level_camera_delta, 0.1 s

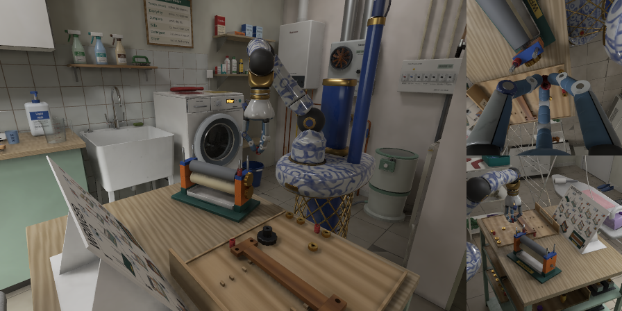R 80 213 757, 0 100 0, 100 0 -6, 11, tips 0 -12 147, 12 8 148, -12 7 148. Base. Camera 444, 0 30 95, 100 -1 0

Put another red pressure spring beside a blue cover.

R477498519501499501489t500504498i492496496m508497497 B500500500
